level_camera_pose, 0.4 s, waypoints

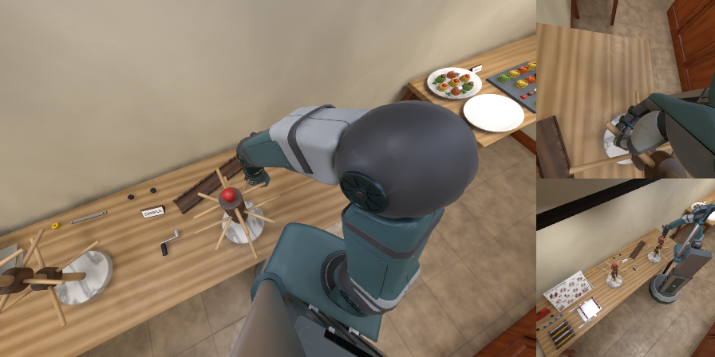R -71 637 295, -56 80 22, 75 60 -28, 6, tips 15 36 125, 25 57 125, 8 57 126. Base. Camera 1736, 0 90 43, 100 0 0
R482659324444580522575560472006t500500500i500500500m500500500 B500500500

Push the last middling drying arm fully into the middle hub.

R482659324443580520575560474000t501522491i498490496m497488494
